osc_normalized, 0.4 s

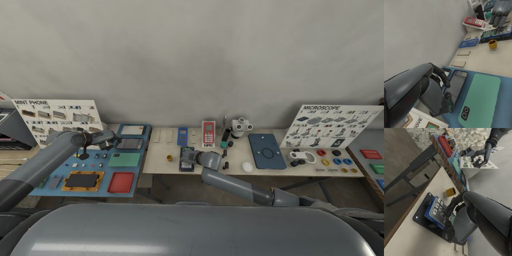R 395 21 42, 40 0 -92, 15 99 6, 0, tips 17 33 108, 25 56 109, 6 44 69, -13 41 61. L 424 418 139, 1 -1 -100, -82 57 -1, 2, tips 18 -33 108, 25 -60 109, 6 -44 75, -13 -40 67. Base. Camera 121 1 757, 56 1 -83, 2 -100 0

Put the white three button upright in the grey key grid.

[0.001, 0.000, -0.035, 0.000, 0.000, 0.000, 1.00, 0.000, 0.000, 0.000, 0.000, 0.000, 0.000, 0.000, 0.000, 0.000, 0.000, 0.000, 0.000, 0.000, 0.000, 0.000, 0.000, 0.000, 0.000, 0.94, 0.000, 0.000, 0.000, 0.000, 0.000, 0.000, 0.000, 0.000, 0.000, 0.000, 0.000, 0.000, 0.000, 0.000, 0.000]
